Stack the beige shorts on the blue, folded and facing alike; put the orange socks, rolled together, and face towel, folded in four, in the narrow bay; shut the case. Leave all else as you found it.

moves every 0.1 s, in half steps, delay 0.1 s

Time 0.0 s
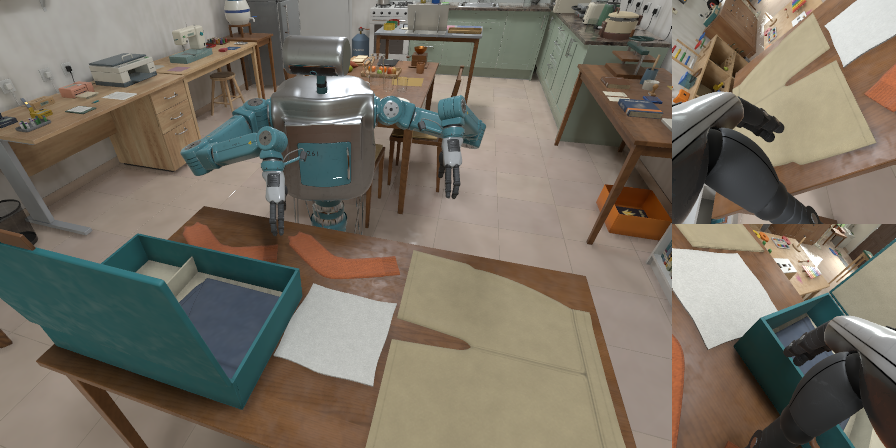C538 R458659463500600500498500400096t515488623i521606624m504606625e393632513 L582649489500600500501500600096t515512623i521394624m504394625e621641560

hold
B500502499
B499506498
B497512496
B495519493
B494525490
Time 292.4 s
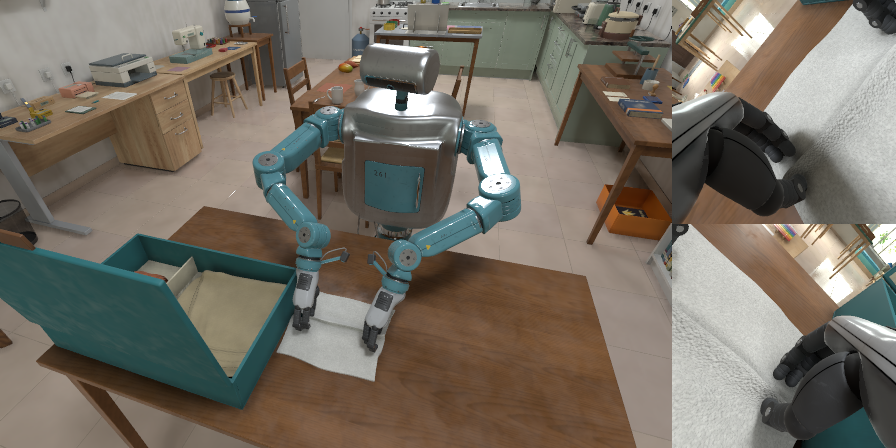C538 R477699406500600500467500406023t516533621i521569624m504572624e449635492 L520698390500600500552500585023t516468621i521432624m504427624e598629437

Rt499495502m500499501 Lt499505502
R499508501t499495502m500499501 Li500499501m500502501
Rm500498500 L501510501i500500501m500502500
Rm500498501 Lm500502500
Rt500496501i500501501m500500501 Lt500504501i500498500m500501500
Rt500493501i500504501m500503501 Lt500507501i500495500m500497501
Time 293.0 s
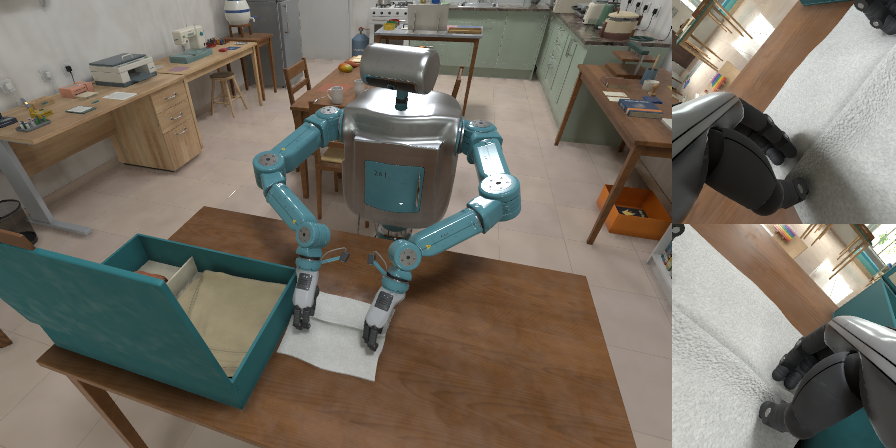C538 R477698406500600500467499406025t515529623i521568625m504570625e449635492 L520698390500600500552501585024t515471623i521433625m504430624e598629437

Rt500490501i500506500m500505500 Lt500509501i500492500m500495501
R499508501t500491501i500507500m500505500 Lt500509501m500495501
Rt500491500i500507500m500505500 Lt500508501i500493501m500495501
Rt500492501m500504501 Lt500507501i500494501m500495501
Ri500504501 Lt500507501
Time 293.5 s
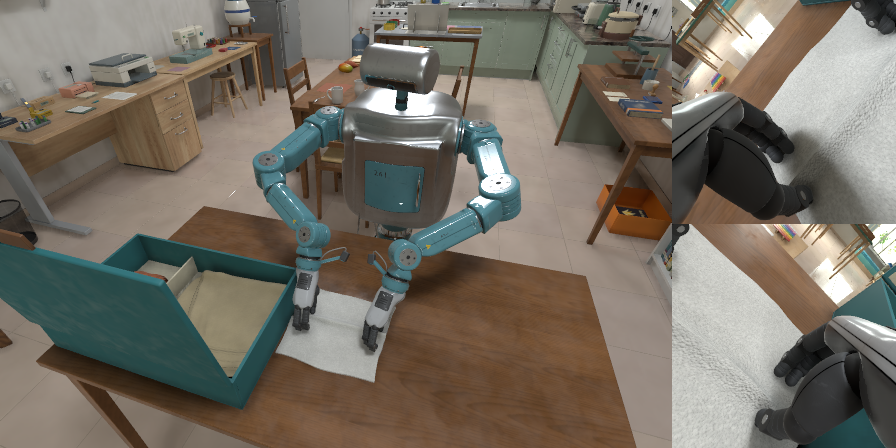C538 R477698406500600500467500406039t515520624i521574625m504575625e449635492 L520698390500600500552500585038t515479624i521427625m504426625e598629437

R500508500t500499501i500501501m500501501 L500510500t500502500i500499500m499499501
Rt500504500i500499500 Lt500495499i500502499
Rt501513498i500493499m500497499 Lt501488498i500506499m500503499
Rt501521495i500488497m500494498 Lt502482497i500510499m500505499
Rt501521495i500487497m500492498 L503508500t502481496i500512498m500506499
Rt501515496i500489498m500493499 L501508501t501485496i500511498m500506499
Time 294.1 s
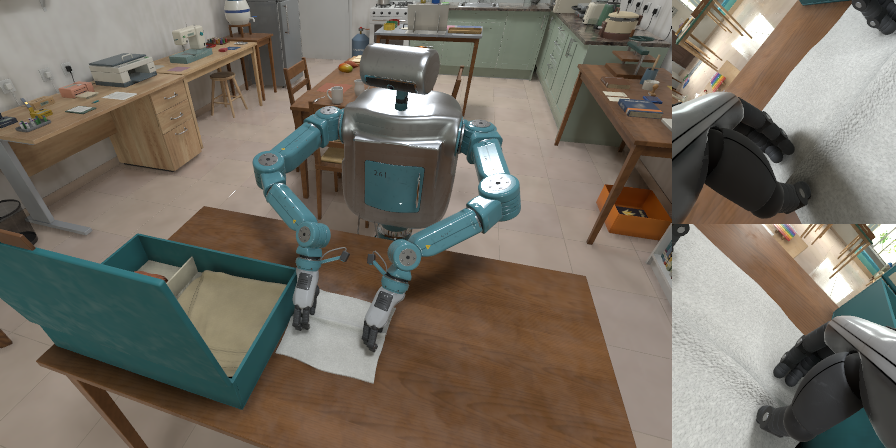C538 R477699406500600500467500406028t516529623i521570624m504573624e449635492 L520698390500600500552500585028t515472623i521430625m504428624e598629437

Rt501506499i500494499 Lt500492498m500505500
Rt500500501i500497500m500498501 L501508501t499500501i500502500m500503500
R499508501t500497502i500500501 Lt499505502i500498501m500501501
Rt499495502i500501501m500500501 L501510501t499506502
Ri500501501m500500501 Lt499506502i500497501
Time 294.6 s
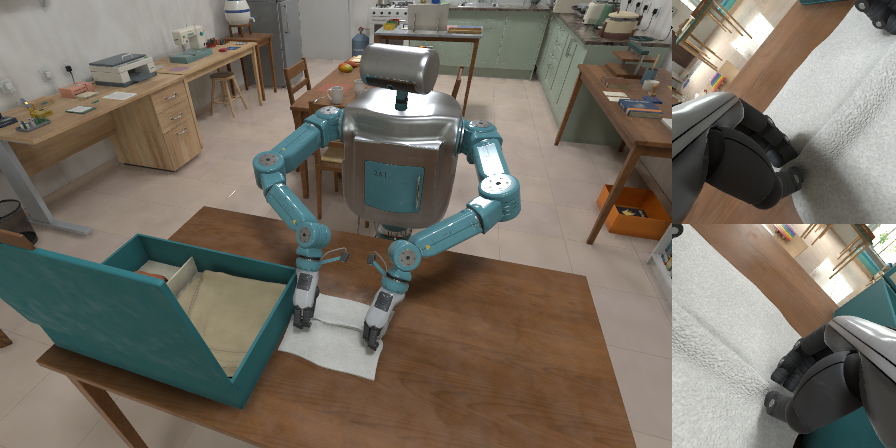C538 R477699406500600500467500406011t516539621i521563623m504566624e449635492 L520699390500600500552500585010t516461621i521439623m504433624e598629437

R499510501t499495502i500502501 Lt499505502
Lt500505502i500497501m500500501
Rt500495502 Lt500505501i500497501
Rt500493502i500502501m500500501 Lt500506502i500497502
Rt499492502m500499501 Lt500503501i500496501m500498501
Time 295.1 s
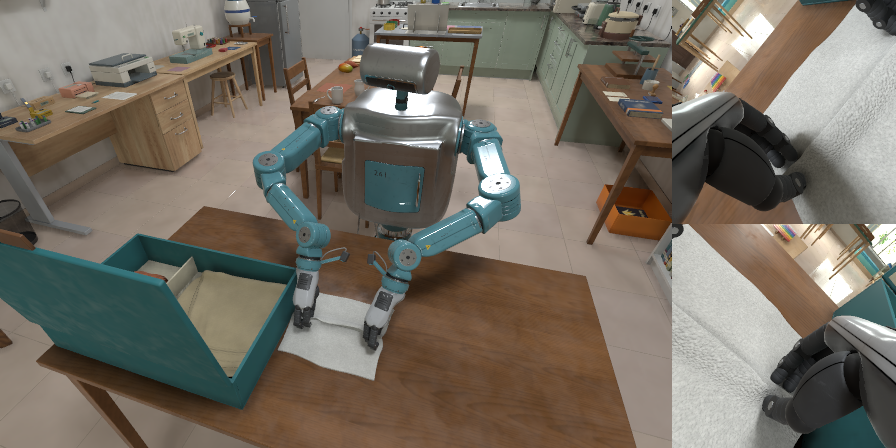C538 R477699406500600500467499406014t516535623i521563624m504566624e449635492 L520698390500600500552500585016t516466623i521437624m504433624e598629437

R499510501t499492501i500502501 Lt500498500i501500500m500500501
Rt499492501i500502501m500499501 Lt500492498i500503499m500502500
R499510501t499497501i500501501m500499501 L501510499t501491498i500505499m500503500
Rt500501500 Lt501487496i499508498m500505499
R499510501t501510498i500495499m500497499 L501510501t501487495i500508497m500505498
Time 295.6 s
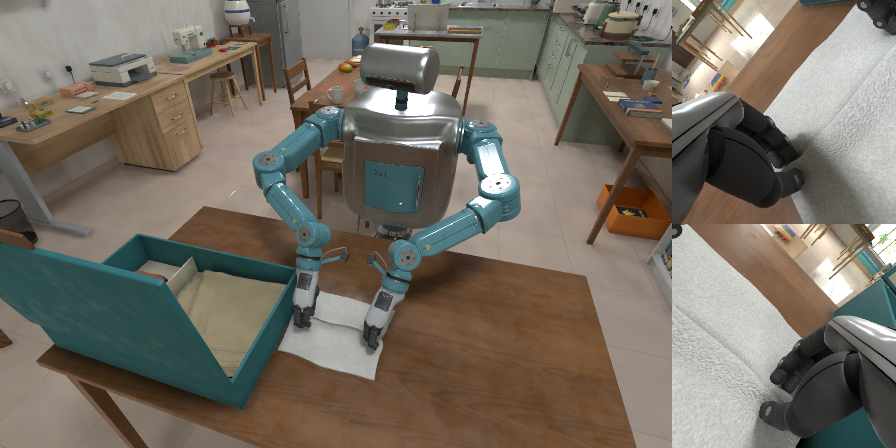C538 R477698406500600500467500406020t515530624i521563625m504565625e449635492 L520698390500600500552500585008t516461622i521440624m504435624e598629437

Rt502518495i500490497m500494498 Lt501489496i500507498m500504499
Rt502519494i499488496m500493498 Li500507498m500504499
R499508501i499490496m500495498 Lt501490496
Rt501513495i499491497m500496499 Lt501489496i499508498
Lm500504499
Rt502513495 Lt501488495
Rt502514495m500496499 L503512500i500509497m500504499
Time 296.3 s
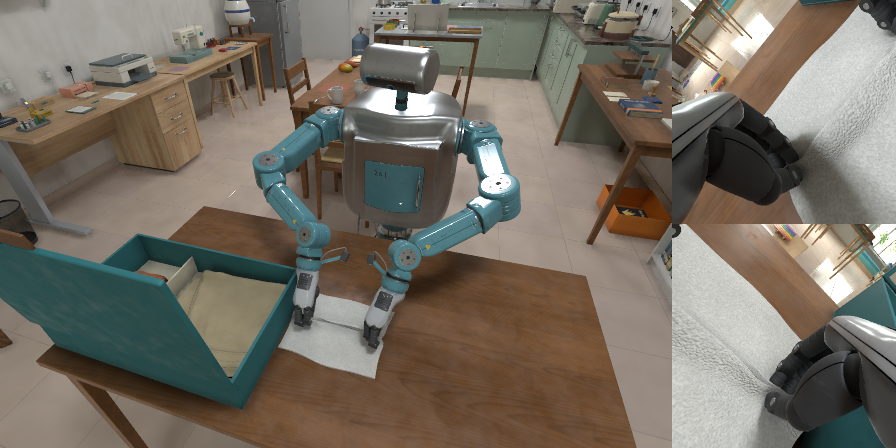C538 R477699406500600500467500406004t516539622i521558624m504559624e449635492 L520698390500600500553500585003t516458622i521442624m504438624e598629437

R497510500i500490497
L503510500
Rt502515495 Lt501487495
Rm500496498 Lm500504499
Rm500495498
R499510501i499489496
hold
Rt502516494 Li499510497
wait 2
R497502500 L503504500m500504499
R497494500 L503496500t501486495
R499486499 L501488499m500504499
R500478500 L501480499i500510496
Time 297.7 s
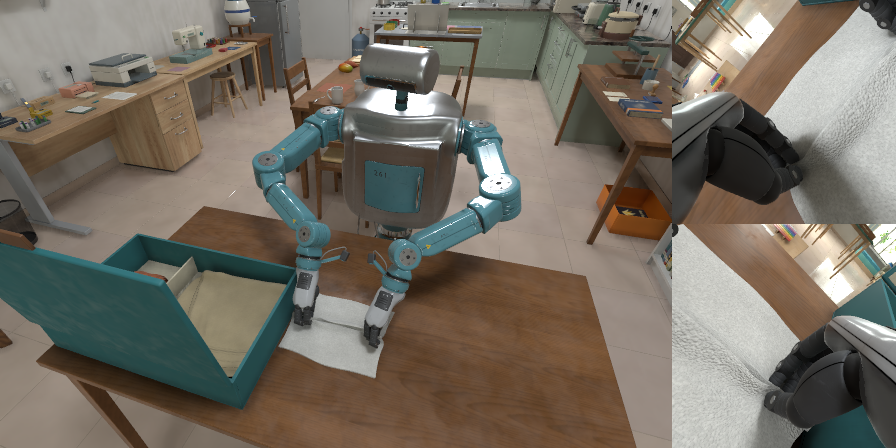C538 R477698406500600500467500406004t516540623i521558624m504558624e449635492 L520698391500600500553500585003t516458622i521442624m504439624e598629437

R500474500m501495498 L501476499t501486494i500511496m501504499
R501474499 L501474499
R501474499 L501474499t501485494
R501474499i499488496 L503474500
R501470499 L503470500m500504498
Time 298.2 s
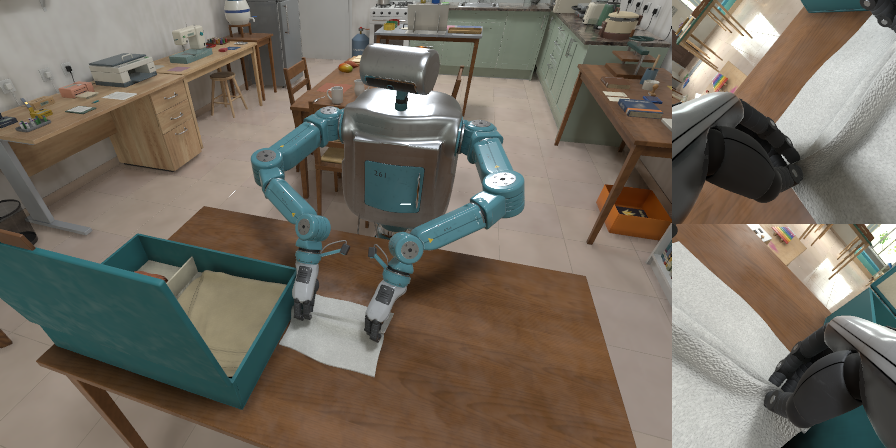C538 R478692406500600500467500406003t516540623i521558624m505558624e449632492 L520692390500600500552500585002t516458622i521442625m505441624e600626436

R503468497 L503468497i499512496
R503464497m500495498 L504466496
R506464497 L504464496
R507462496e506476495 L507462496e506474500
R509462495e506474495 L507464496
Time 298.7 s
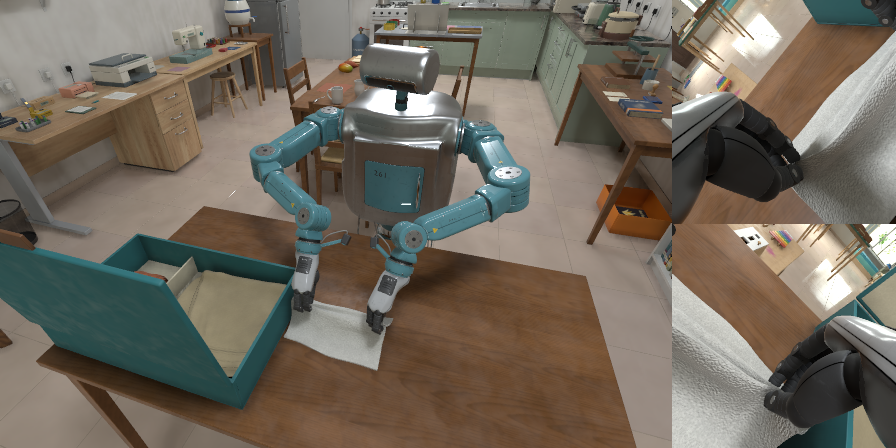C538 R478683406500600500467500406003t516539623i521558625m504558624e449628492 L521683390500600500552500585001t516458623i522442625m505441624e602621436

R509464495m500495498 L509464495
R510468493 L510468493
R512470492t502517493 L513468491m500504499
R515472489 L516472491
R519474488 L519474488
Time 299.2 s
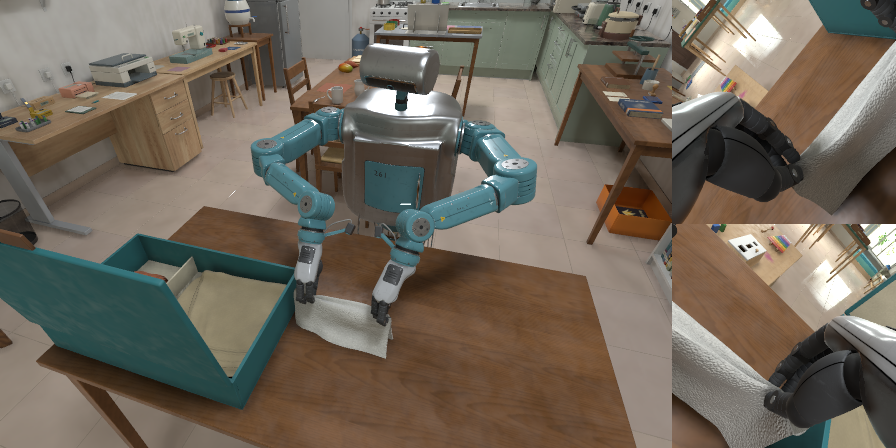C538 R481674404500600500467500406003t516539623i521558625m504558624e451623490 L524674388500600500552500585001t516458623i522442625m505441624e604616436

R522476486 L522474486t501484493
R525476483i499488495 L525476483i499512495
R529476482 L529478482
R534478480 L532480479
R531482480 L532482479
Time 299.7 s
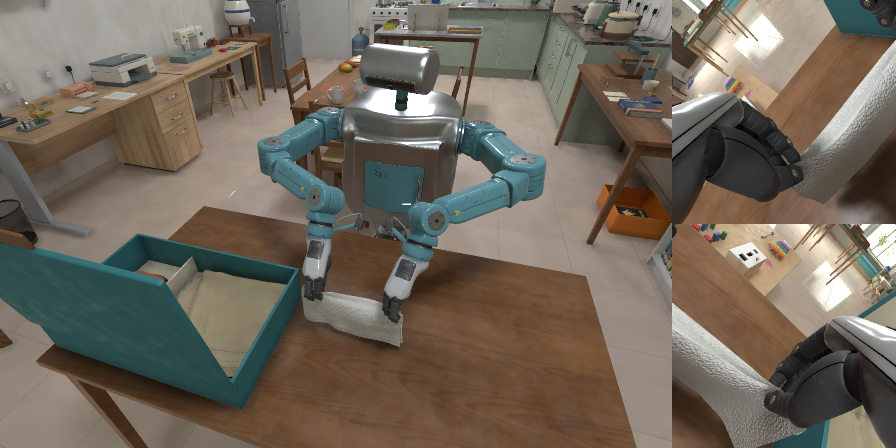C538 R487667400500600500467500406003t515540623i520558625m504558624e457620486 L530667384500600500552500585001t516458623i522442625m504442624e609614436

R520490487 L520488487
hold
R500498500
hold
hold
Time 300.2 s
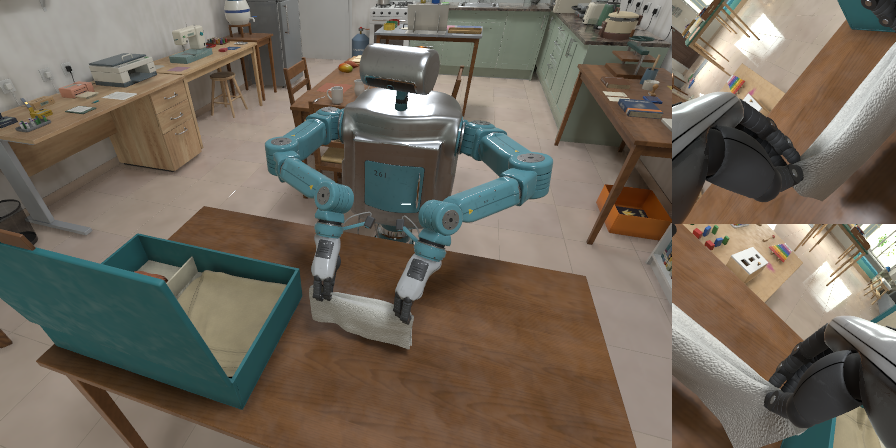C538 R491665397500600500467500406003t515540623i520558625m504558624e462619483 L534665381500600500552500585001t516458623i522442625m504442624e611614436

hold
hold
hold
hold
hold
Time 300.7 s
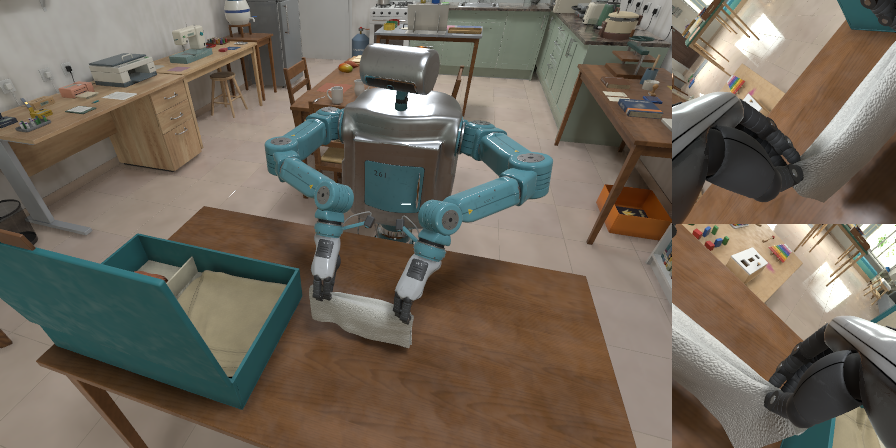C538 R491665397500600500467500406003t515540623i520558625m504558624e462619483 L534665381500600500552500585001t516458623i522442625m504442624e611614436

hold
hold
hold
hold
hold
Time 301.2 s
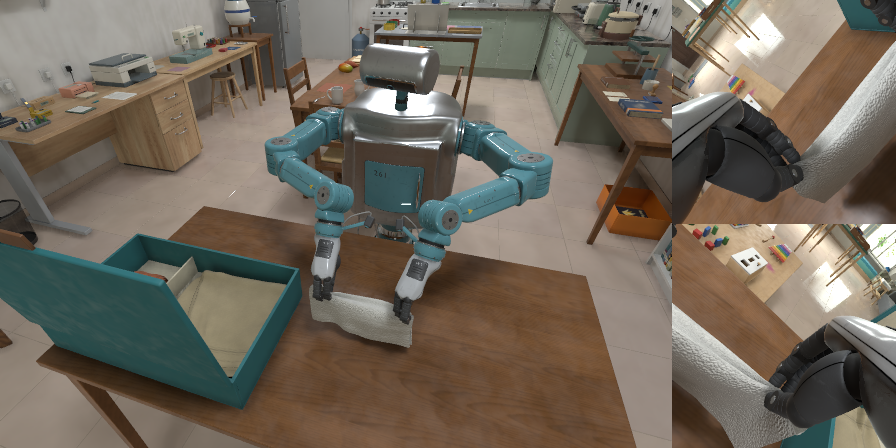C538 R491665397500600500467500406003t515540623i520558625m504558624e462619483 L534665381500600500552500585001t516458623i522442625m504442624e611614436

hold
hold
R503514497497500500500 L501514499499500501500e503498500
R504528496496500501500 L504526496494500503500
R506534497494500503500e497512503 L506532495493498504500
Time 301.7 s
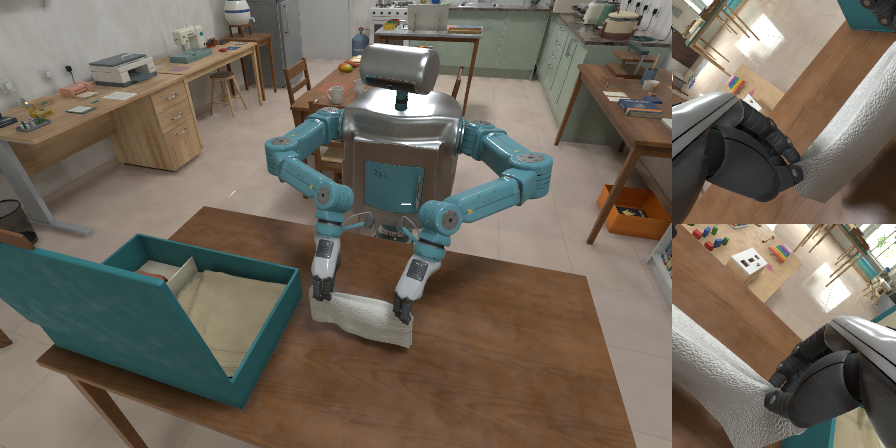C538 R492665397500600499467499406003t515540623i520558625m504558624e462620483 L534666381500600500552500585001t516458623i522442625m504442624e611613436

R507530499491500502500e496510501 L507530499493498504500m500504498
R508526506491500502500e491510505 L508526506493500504500
R511524515493500501500 L511524515493500504500
R514520525493500501500 L513520526494500505500
R517520533491500502500 L517518533494500505500
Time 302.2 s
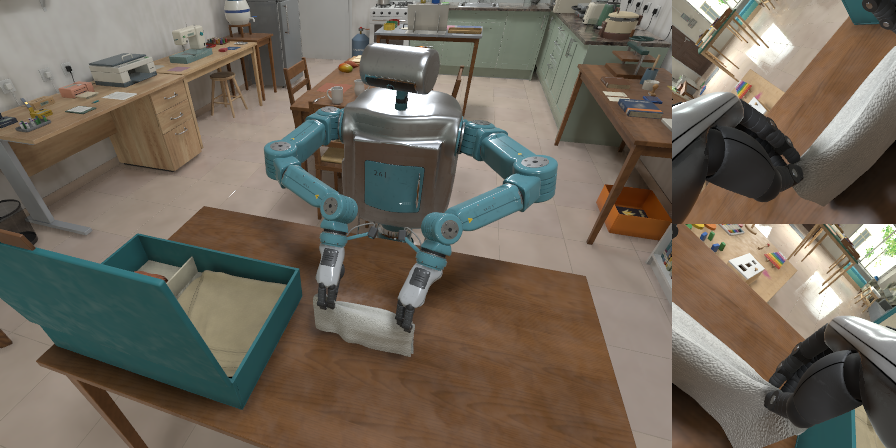C538 R494673398498600493467493406003t515540623i520558625m504558624e460623484 L536673382496600493552508585001t516458623i522442625m504442624e616616437

R517518536493500504500 L517518536493500504500
R514518536494500503500 L515518535494500503500
R511518533493500501500 L511518533494500503500
R510520529491500502500 L510518529493500504500
R510520529493500504500 L510518529493500504500
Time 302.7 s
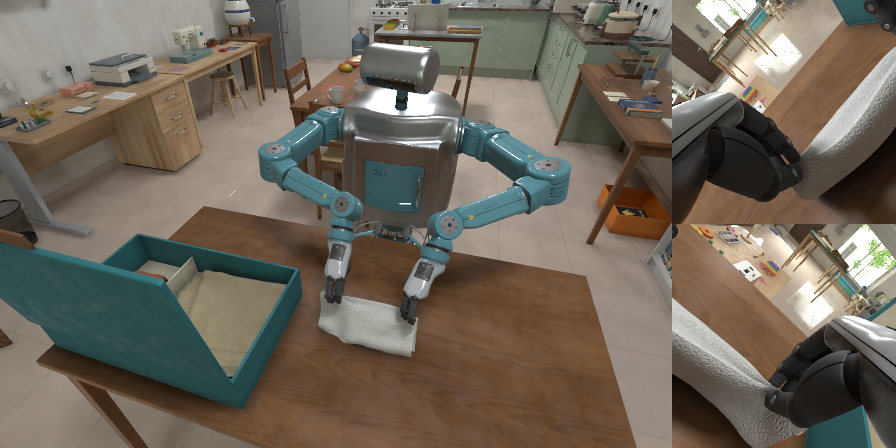C538 R497678406496599486467485407003t515540623i520558625m504558624e455626487 L540678390493599487551515585001t517458623i522442625m504442624e625619438

R510518526494500503500e493504504 L510518526494500505500
R509516524494500503500m500494498 L509518524494500505500
R509516524493500504500 L509518524493502504500
R510518526491500502500 L510518526493502504500
R507520526491500502500 L510518526493500504500
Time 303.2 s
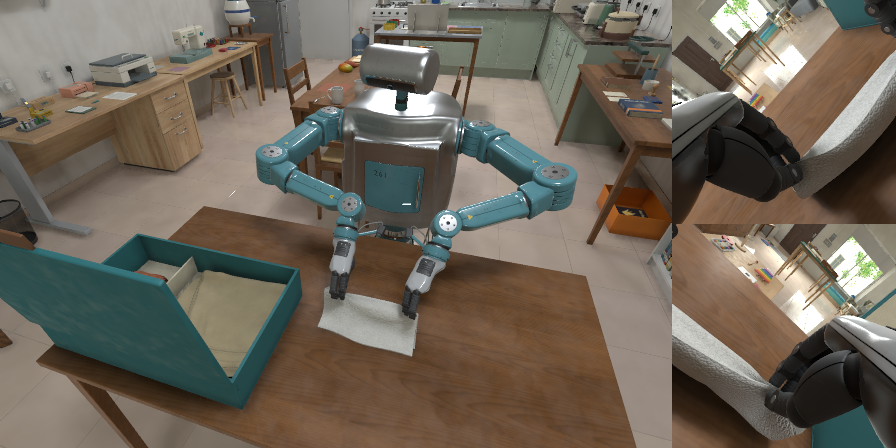C538 R500682413493598479468478408003t515540623i520558625m504558625e453628489 L542682397488597481551522583001t517458622i522442625m504442624e631624439

R507520526491500502500 L509520524493500504500t501485494e513514505
R509518524493500504500 L507520526493500504500
R510520526493500504500 L507520526493500504500
R510520526491500502500 L510520526493500504500
R509520524491500502500 L509520524491500505500
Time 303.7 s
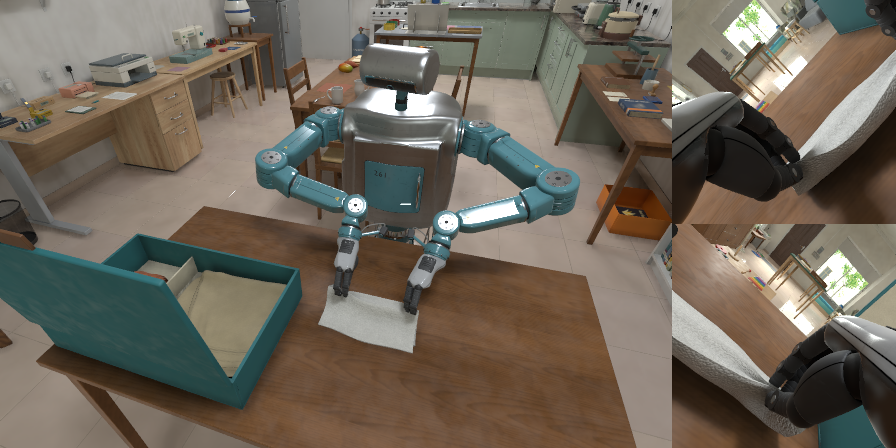C538 R502687419490595472468470410003t515540623i520558625m504558625e452633490 L544687403484595474550530581001t517457623i522441625m504442624e635629441

R507520523491500502500e503512500 L507520523491500505500
R507518523490500504500t502516494 L509518522491500505500
R508516520490500504500 L508516520493500504500
R506516519493502504500i500487495 L506516519493500504500
R505514517493502504500 L506516519493500504500
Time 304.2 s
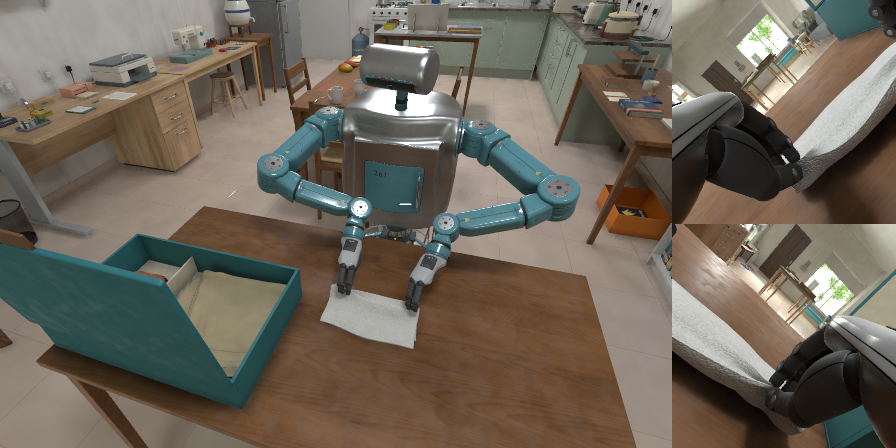C538 R504692425488592464469462413003t515541623i520559625m504558625e452637490 L546692409480592467548538579001t517457622i522441625m504442624e638635443

R506512516491500502500i500486495 L506514516493500504500
R506512516493498501500 L505512514493500504500
R505512514494500503500 L504510513494500505500
R504510513494500503500m501493497 L505510512494500505500
R504506507496500501500 L504506507
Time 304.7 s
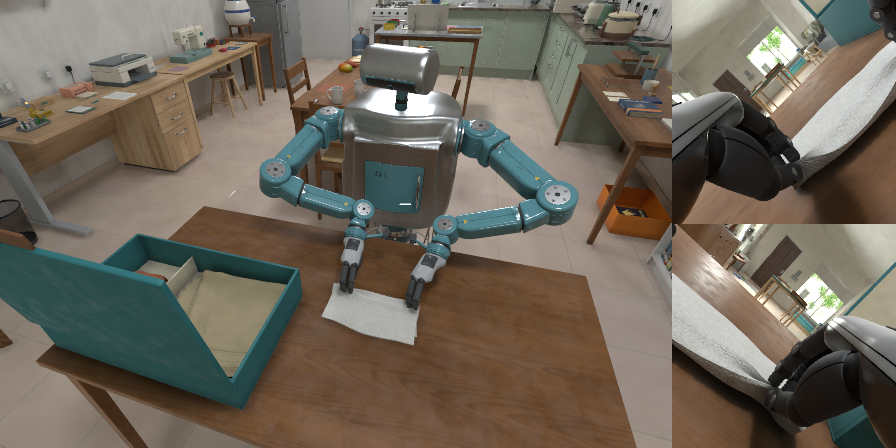C538 R505695429485589458470455416003t516541623i522559625m504558625e453641491 L548695413477589461546545576000t517457622i522441625m504442624e640640445

hold
hold
hold
R500500500503500500500t501513495i499488496m500494497 L500500500503500497500t500487495i499512496
R500500500507500499500t501512495i499489496m500495497 L499500501506500495500t500488495m500503499
R501500501509500498500t500508497i499491497m500496498 L499500501509500495500t500493497i499509497m500502499e495484494
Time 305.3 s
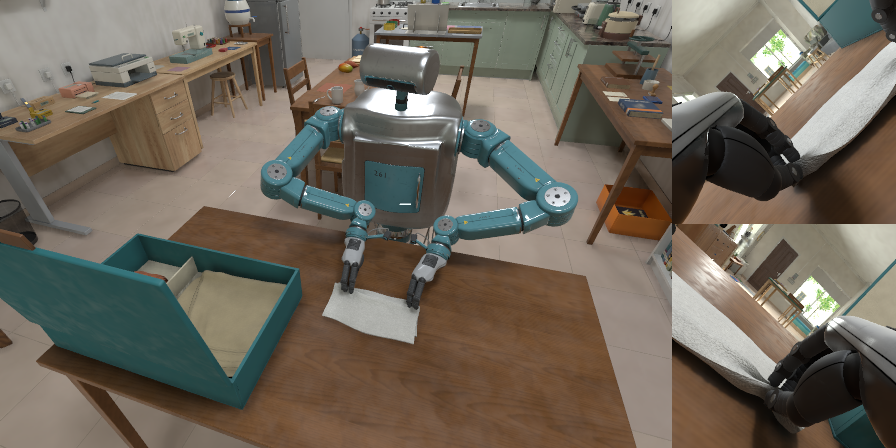C538 R506696430485589457470454416003t516541623i522559625m504558625e453642491 L548696414476589461546546576000t517457622i522441625m504442624e641641445

R501500501509500498500t499499500i499498499m500500499 L501500501507500496500t499503500i499503499m500499500
R501500501509500498500t499493501i499502500m500503500 L503500503507500496500t498510502i499498500m500497501
R500502503509500498500t499493501 L503500503509500495500t499510502
R501502504509500498500t499491501i500505500m500505500 L501500504509500495500t499511501i500495500m500496501
R501500504509500498500t500495501i500503500m500503500 L501500504509500495500t500505500i500497500m500498500
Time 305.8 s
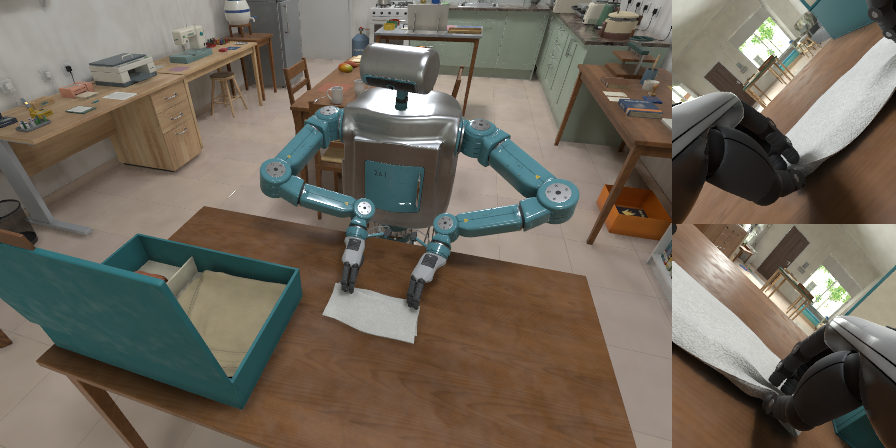C538 R506696430487592464469462413011t515535624i521560625m504560625e453641491 L549696415480592467548538579010t515465624i521440625m504439625e640638444

R501500504510500496500t500495500i500505500m500504500e496488498 L501500504509502495500t500505500i500495500m500496500
R501500504510500496500t500498500i500502500 L501500504509502495500t500502500i500497500
R503502506510500496500t500496500i500504500m500504500 L503502506509500495500t500504500i500496500m500496500
R503500506510500496500t500498500i500502500m500502500 L503502506510500493500
R503502506510500496500t500496500i500504500m500504500 L502502509510500493500t500504500i500497500m500496500
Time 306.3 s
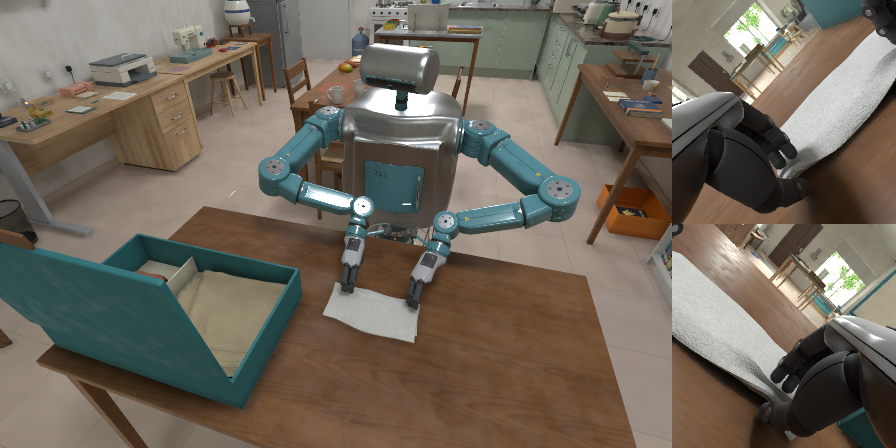C538 R507696432490595472468470410023t515528624i521566625m504566625e452639491 L549696416484595475550530581023t515472624i521434625m504434625e639636443

R501502507510500496500t500498500i500502500m500502500 L502502509510500493500i500498500
R502502509510500496500t501496500i500503500m500504500 L504502510510500493500t500504500i500497500m500496500
R502502509512500495500t501498500m500502500 L505500509510500493500i500497500m500496500e496484496
R502502509513500496500t500496500i500504500m500504500 L505502512510500493500t500504500i500496500m500495500e496484496
R502502509511500498500t500497500 L505504512510500493500i500496500m500496500e497488497
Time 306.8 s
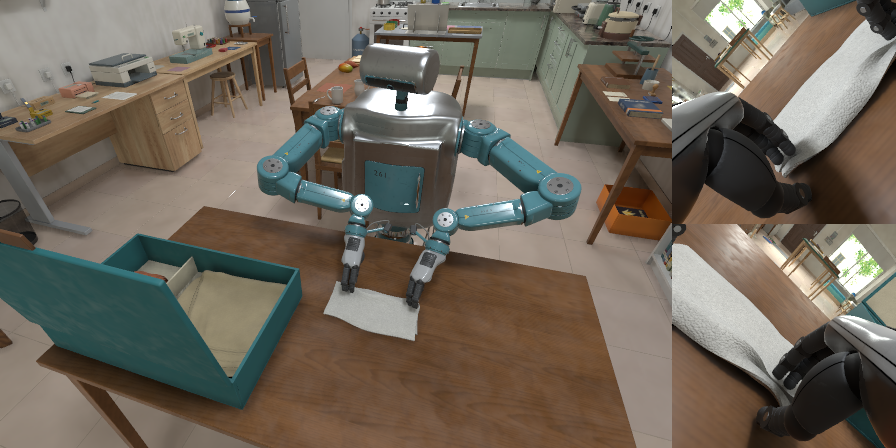C538 R508697434493598481467480408032t515524624i521570626m504570625e451638491 L550697419490598483552519583033t515477624i521429625m504428625e638633442

L502502509e499494499
R503500503
R501500501501500499500
Li500501500m500501500
Lm500502500
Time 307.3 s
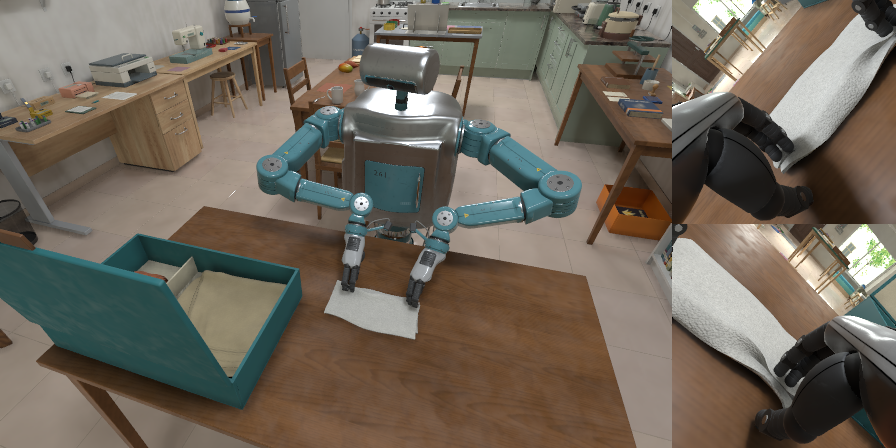C538 R508697436495599486467485407038t515521624i521574626m504573625e451638491 L551697421493599488552514584040t515480624i521425625m504424625e638631442

R500492500500496500500t500498500i500501499m500501500 L500494500m500501500
R499478499501492499500 L501480499503498500500m500501500
R500466497504488499500t500497500i500503500m500503500 L503468497504496499500t500501500
R500462497504488499500e486468505 L504466499504496499500
R500466497504486499500t500497500i500503500m500503500e490470504 L504468499503496497500t500502500i500499500m500499500
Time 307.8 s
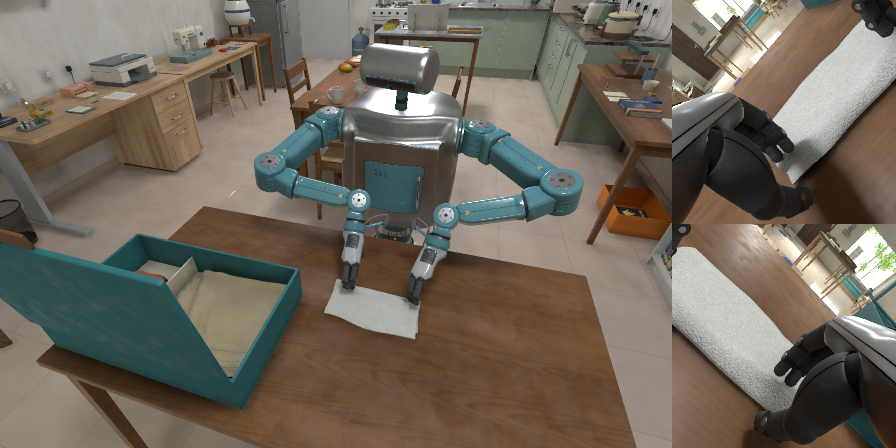C538 R508693436496599488472487405041t515519624i521575625m504575625e450635492 L551694421493599489551513585039t515480624i521426625m504426625e638629442

R500470497503486497500e487476506 L506468497501496499500
R502478496501484499500t500497500i500503500m500503500 L509470498503496500500i500498500m500498500
R503482494503478500500 L511472498504496499500i500499500m500499500
R505486493503474500500t500496500i500503500m500503500 L516472497t501502500i500499500m500499500
R503486489503472500500i500502500 L523474495501498499500i500499500m500499500
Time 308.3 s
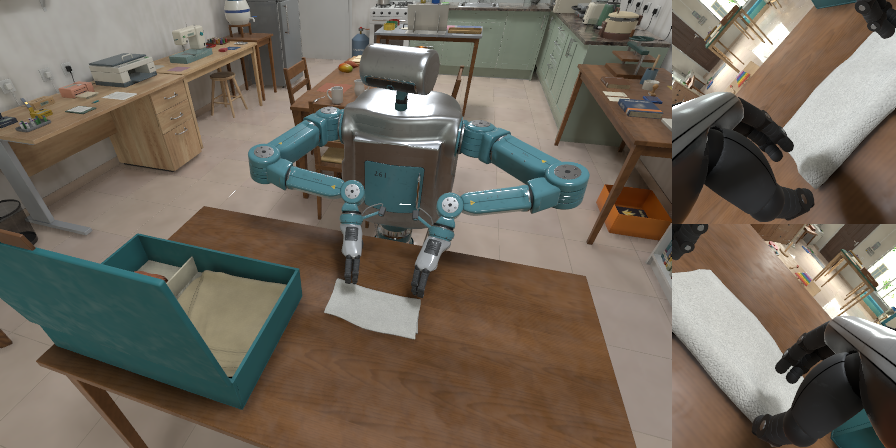C538 R509686435499600490486490401049t515515624i521579625m504579625e446629494 L553686420495600492548510587042t515482624i521424625m504424625e640625443

R508488488503470500500t500496500i500503500m500503500 L530474494501496499500e526478514
R511488485503470500500 L533474495503496497500t500501500i500499500m500499500
R509488483503472500500t500497500i500503500m500504500 L536476492503496497500t500501500i500498500m500498500
R509490481503472500500 L540478491
R512490481503472500500t501497500i500503500m500503500 L543478491503496500500t500502500
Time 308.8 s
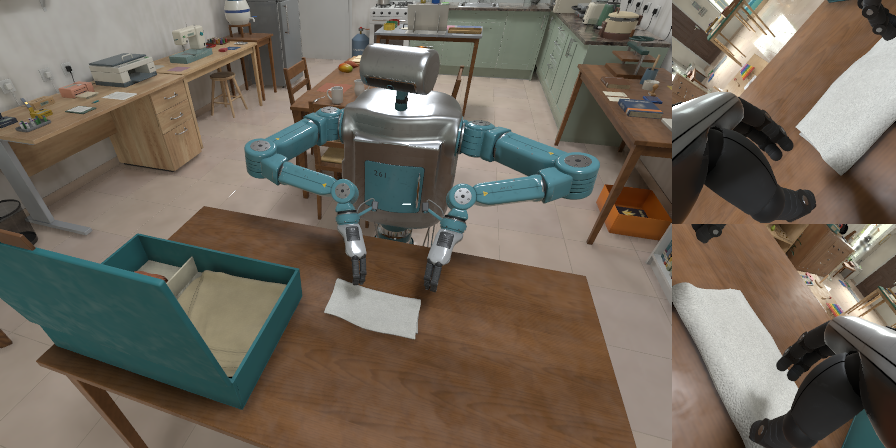C538 R511683431500600493512493401057t515511624i521583625m504583625e444626495 L561679419497600494546507589046t515483624i521423625m504423625e647620446

R514492482503472500500m500502500e504484496 L541478492504496499500i500499500
R512494481503472500500t500496500i500503500m500503500e506484495 L541478492t500502500i500499500m500499500
R511496482503472500500t500497500e507488493 L541480492501498499500i500499500
R512496484503472500500t500496500i500504500m500503500 L541482492501496499500t500502500i500498500m500498500
R512496484503470500500 L537484493503496497500t500501500
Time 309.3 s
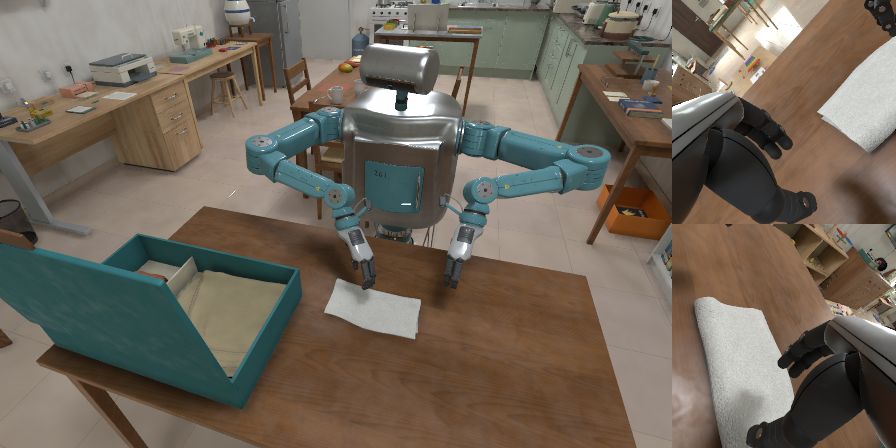C538 R514681427501600496537496407066t515506624i521587625m504587625e445623494 L572673417497600496543505590049t515486624i521421625m504421625e656619453

R509498483501472499500t500497500i500503500m500503500 L534486493503496497500t500501500
R509500483500472500500 L531488493501496499500
R511504488500472500500t500498500i500502500m500502500 L530490494503496500500t500501500
R511504488501472501500i500501500 L529490496
R508506488501474501500t500498500i500501500m500502500 L529488496501496499500i500499500m500499500
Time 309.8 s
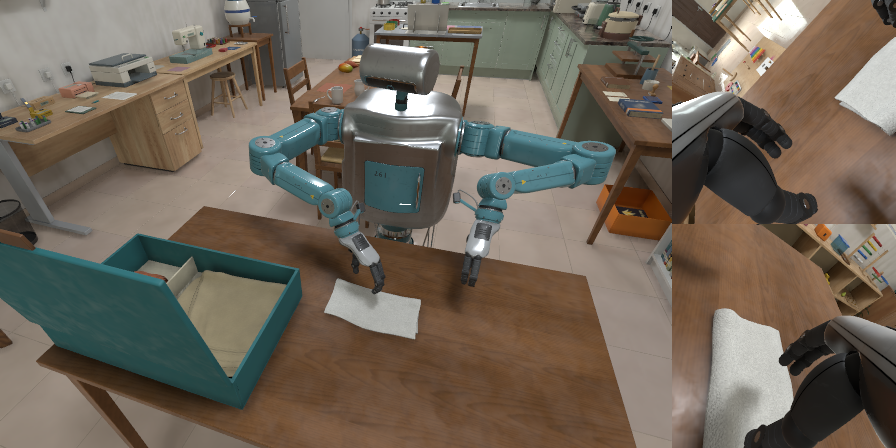C538 R517681423502600498560497420073t515503624i521591625m504591625e448623492 L581670415498600498540503592052t515487624i521420625m504420625e663619459

R509508486500474500500t500499500i500501500 L529488496
R509512486500472500500t500498500i500502500m500502500 L529490496501496499500t500501500i500499500m500499500
R511512488500472503500t500499500 L529492496
R509512489500472503500t500498500i500502500m500502500 L527492494501496499500t500501500i500499500m500499500
R509514489501472501500 L526492496
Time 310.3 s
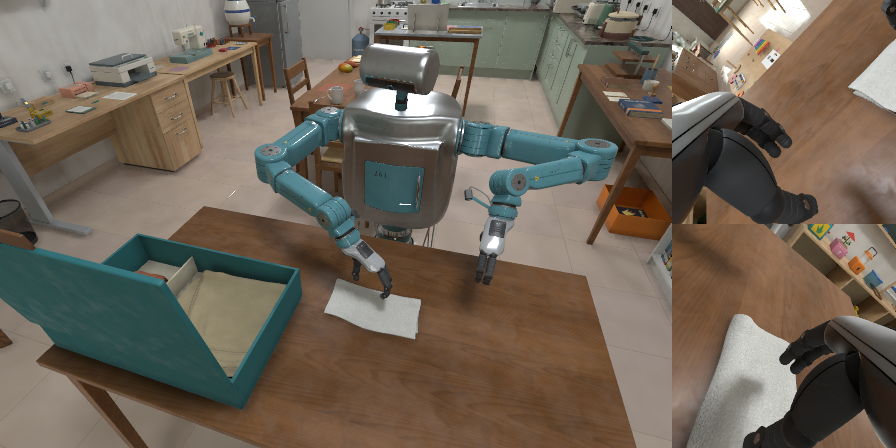C538 R519683419502600499578498437078t515501624i521593625m504593625e453628488 L588667414499600499537502593054t515488624i521419625m504419625e667619464

R508516488500474500500t500498500i500502500m500502500 L526492496501496499500t500501500i500499500
R511518488500474500500 L526494496
R511518488501472501500t500499500i500502500 L526494496501496501500t500501500i500499500m500499500
R509520489500472503500m500501500 L524496497501496501500
R508516490499480501500e532506487 L520498498
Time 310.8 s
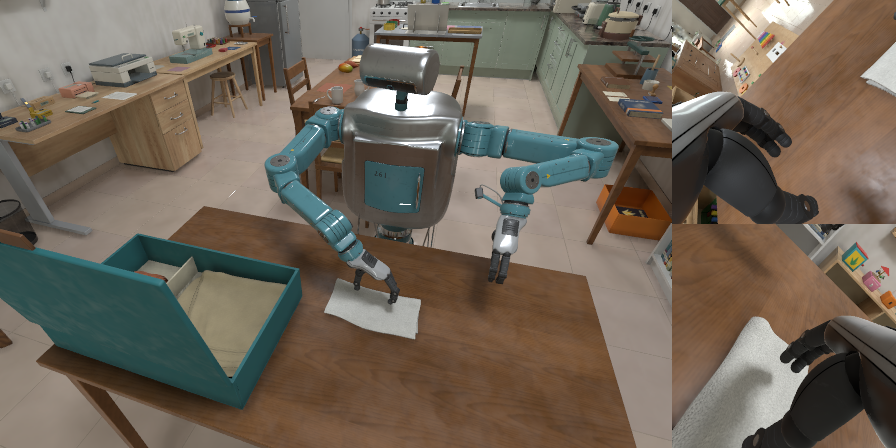C538 R522688416501600500591499458082t515498624i522595625m504595625e461634484 L595665413499600500535500594056t515489624i521418625m504418625e670620468

R502510496500490500500
hold
R500500500
hold
hold
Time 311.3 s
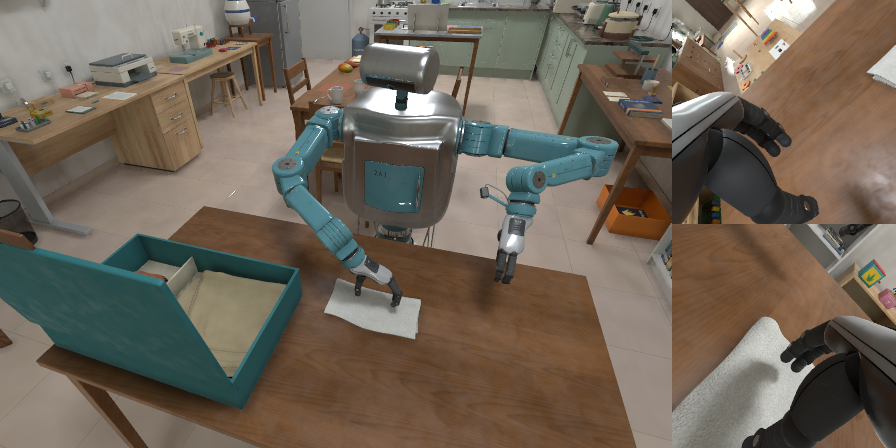C538 R522690415501600500594499467083t515498624i522596625m504596625e465635483 L598665412499600500534500594056t515489624i521417625m504417625e671620470

hold
R500502500
R500508503
R500512503500502500500
R500512503
R500510503499502501500
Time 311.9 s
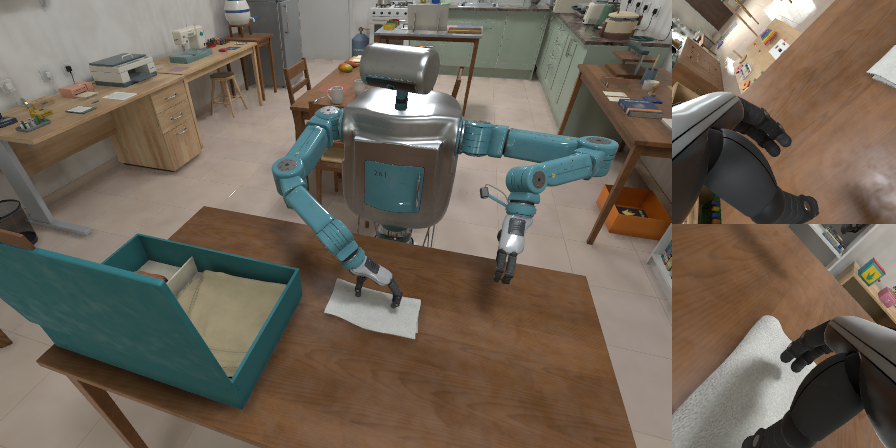C538 R522691415501600500594499466083t515498624i522596625m504596625e465636483 L598665412499600500534500594056t515489624i521417625m504417625e671620470

R500512503
R501512501500502500500
R501512501
R501512501501502501500
R500512500
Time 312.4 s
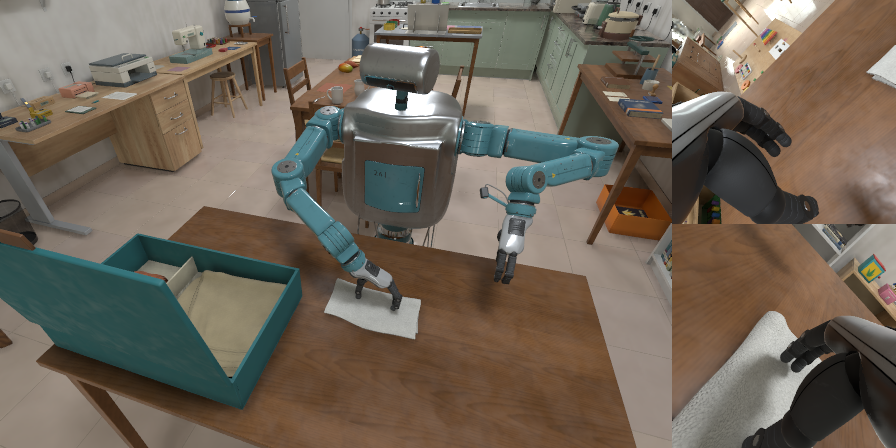C538 R523694416500600500594500465083t515498624i522596625m504596625e465637483 L598665412499600500534500594056t515489624i521417625m504417625e671620470

R500510500
R500510500
R500510500
R500512500
R500510500
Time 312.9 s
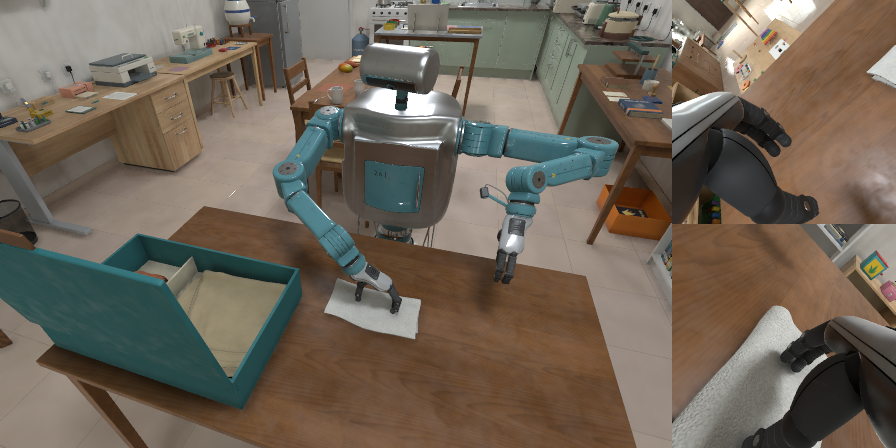C538 R523697416499600500593501464083t515498624i522596625m504596625e465638483 L598665412499600500534500594056t515489624i521417625m504417625e671620470

R500512500
R500500500
Ri499500500
hold
hold
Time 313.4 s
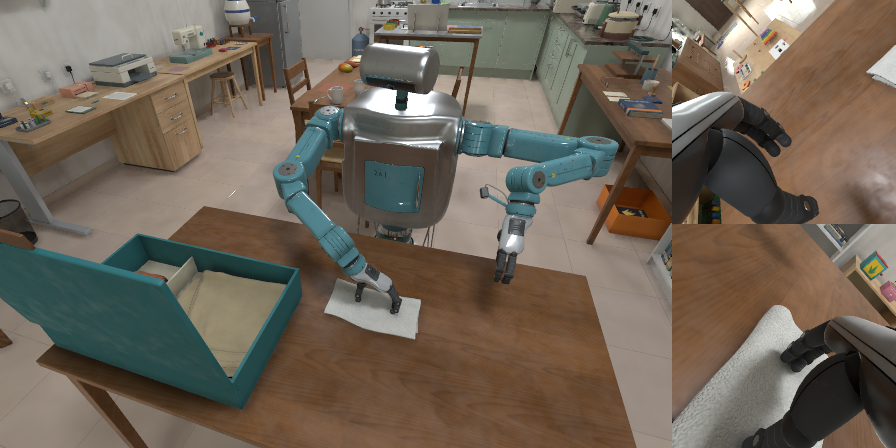C538 R523697416500600500593500465083t515498624i521596625m504596625e465639483 L598665412499600500534500594056t515489624i521417625m504417625e671620470

Ri500499500
Rt501500500
Rm501501500
R500504500
R500506500
hold
R500506500t500502500i500497500m500497500
R500506500500500500500t500507501i500495501
R499506501t500515501i500490501m500495500
R499508501t501519501i500488501m500494500
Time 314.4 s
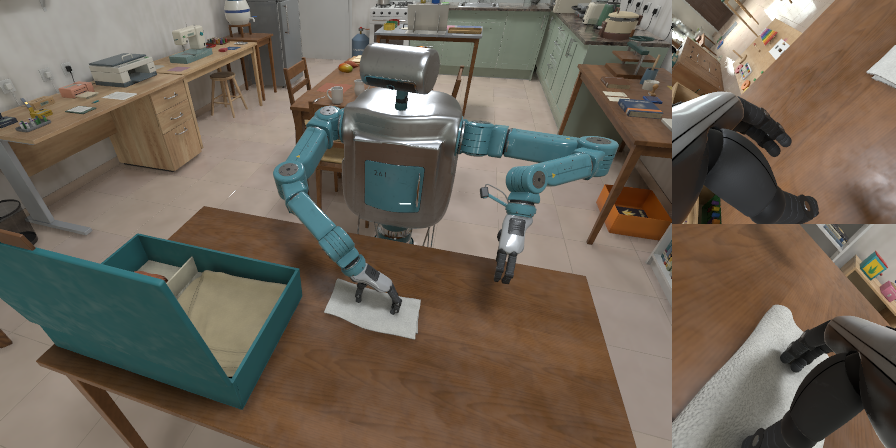C538 R523698416500600500593500464081t515499624i521595625m504595625e466639483 L598665412499600500534500594057t515489624i521417625m504417625e671620470

Rt501514500
Rt500506500i500495500m500496501
Rt500502499m500497500
Rt500499499i500499499m500498500
Rt500495500i500502500m500501500
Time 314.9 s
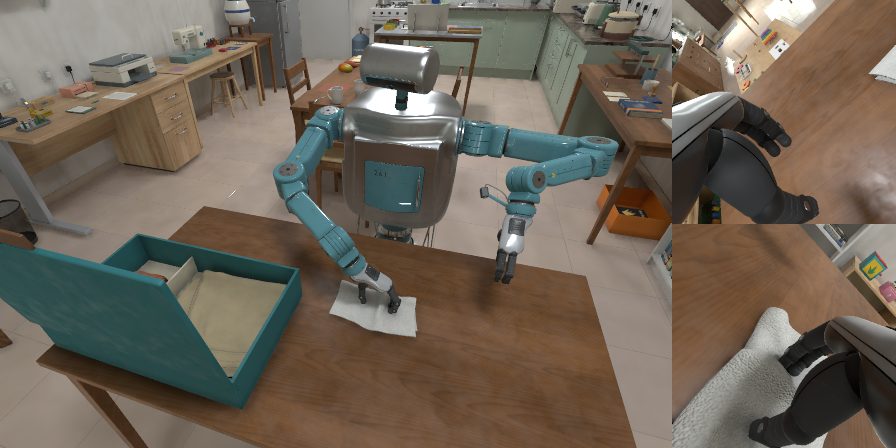C538 R523698416500600500593500464061t515512625i521586626m504588625e465639483 L598665412499600500534500594057t515489624i521417625m504417625e671620470

Rt500492500i500504500
Rt500492500i500505500m500502500
Rt500492500
Ri500504500m500502501
Rt500495500i500504500
Rt500500499i500499500m500498501
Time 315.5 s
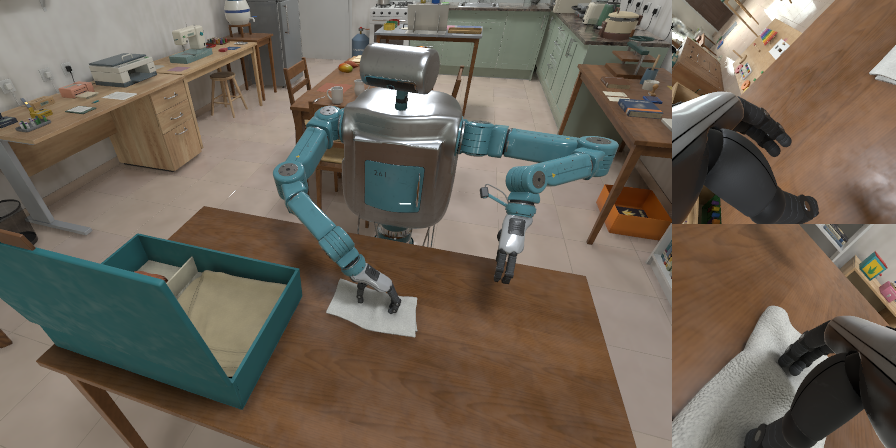C538 R523698416500600500593500464072t515503625i521589626m504590625e465639483 L598665412499600500534500594057t515489624i521417625m504417625e671620470

Rt500503500m500498500
Rt501514500i500492500m500495499
Rt501524499i499485499m500491499
Rt501525498i499483499m500490499
Rt501520497i500485498m500489499
Rt501511498i500490499m500491500
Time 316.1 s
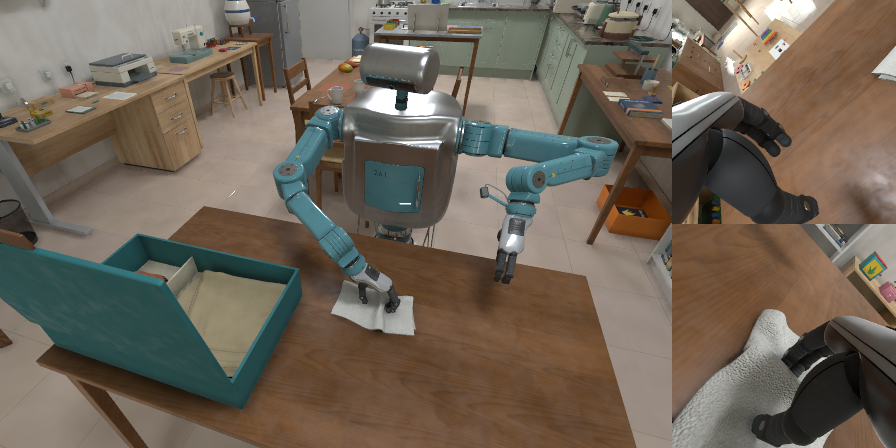C538 R523698416500600500593500464045t515520624i521578625m504582624e465639483 L598665412499600500534500594057t515489624i521417625m504417625e671620470

Rt500501500i500497500m500496500
R499508501t499490502i500506501m500503501
Rt499484502i500510501m500507501
Rt499483501i501511501m500507501
Rt500485501i501510501m500506501
